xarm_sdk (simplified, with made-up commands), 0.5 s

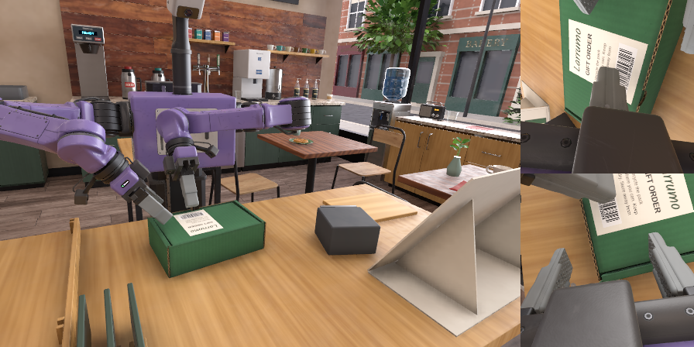R 464 -141 94, 1 65 -76, 100 5 5, 84. L 464 -69 102, 64 3 -77, -77 -4 -64, 0. Base. Camera 1132 -217 401, -85 41 -31, 42 91 5
right.set_servo_cartesian([464.5, -141.4, 94.3, 175.9, -40.1, 95.7])
right.set_gripper_position(761)
left.set_servo_cartesian([464.0, -69.0, 102.3, -140.4, 0.0, -86.9])
left.set_gripper_position(0)
base.move(0.0, 0.0, 0.0)

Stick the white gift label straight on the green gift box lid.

right.set_servo_cartesian([467.4, -199.0, 160.0, 176.2, -40.0, 95.5])
right.set_gripper_position(850)
left.set_servo_cartesian([481.4, 26.3, 180.1, -157.8, 0.0, -87.0])
left.set_gripper_position(681)
